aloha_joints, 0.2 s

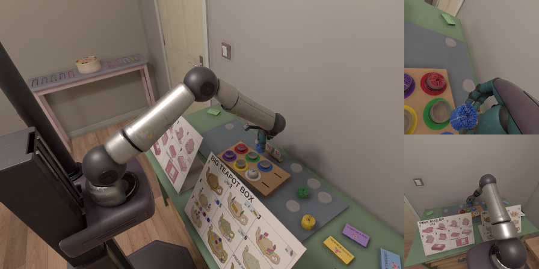R joints 2 64 -9 65 59 46 -99, 702 32 125, 0 0 -100, 59 81 0, 36, tips 15 20 124, 24 72 125, 7 71 125, -10 42 56, -22 41 51. Torso joints 778. Base. Camera 113 -509 816, 36 70 -62, 86 -50 -7
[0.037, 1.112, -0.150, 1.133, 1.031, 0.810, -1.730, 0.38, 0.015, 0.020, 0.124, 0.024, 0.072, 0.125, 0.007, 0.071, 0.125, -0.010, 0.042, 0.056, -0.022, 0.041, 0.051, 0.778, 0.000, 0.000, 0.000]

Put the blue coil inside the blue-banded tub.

[0.116, 1.125, -0.149, 1.151, 1.045, 0.825, -1.799, 0.22, 0.016, 0.029, 0.122, 0.023, 0.066, 0.124, 0.007, 0.068, 0.124, -0.011, 0.043, 0.056, -0.021, 0.041, 0.052, 0.778, 0.000, 0.000, 0.000]
